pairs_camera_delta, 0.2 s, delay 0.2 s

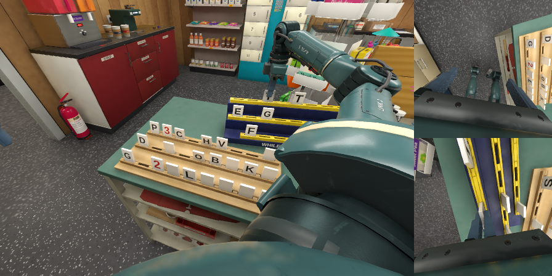R 254 -182 660, -1 75 67, -17 66 -74, 6. L -363 26 222, 0 75 66, 73 -45 51, 110. Base. Head -43 41. Camera 472, 0 -75 -66

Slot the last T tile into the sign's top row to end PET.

R: position x=+0 y=-7 z=-6 grip=+16 | L: position x=+1 y=-1 z=+0 rotation rx=-0.1 ry=+0.0 rz=+0.0 | base forward=+0 left=+0 turn_left=+0.0
